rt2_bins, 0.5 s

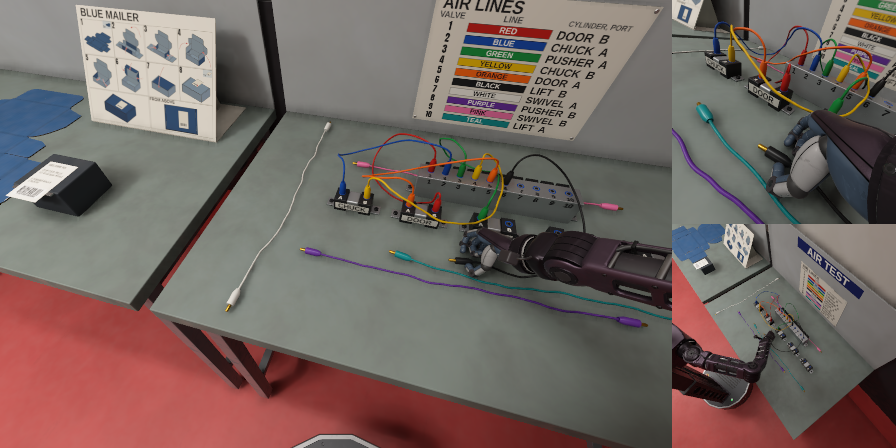R 480 -258 2, 0 44 -90, 100 0 0, 15, tips 14 20 91, 14 59 92, 6 36 62, -8 34 56, -18 33 50. Base. Head 0 50. Camera 128 -3 535, 64 0 -77, 0 -100 0

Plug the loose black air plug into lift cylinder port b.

0 128 129 125 128 128 128 205 128 128 128 128 128 128 128 128 128 128 128 128 128 128 128 128 128 128 128 128
